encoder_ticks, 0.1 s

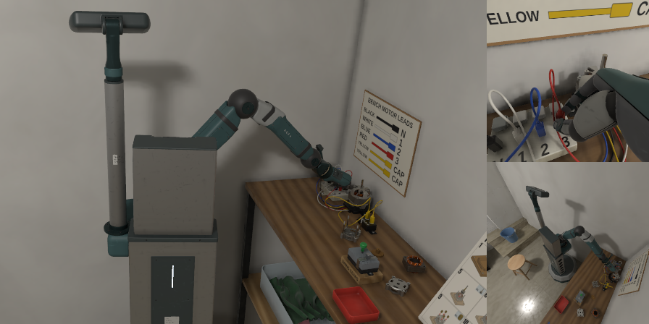R joints 75 34 100 -4 57, 276 -644 56, 59 -25 -77, -45 -89 -5, 1, tips 16 35 123, 16 58 125, 7 45 63. Torso joints 510. Base. Camera -1495 -14 943, 91 -12 -40, -10 -99 7
2896,2439,3184,1998,2694,1,16,35,123,16,58,125,7,45,63,510,0,0,2048

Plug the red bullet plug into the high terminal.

2896,2436,3191,1989,2691,0,16,42,121,17,51,122,6,44,63,510,0,0,2048
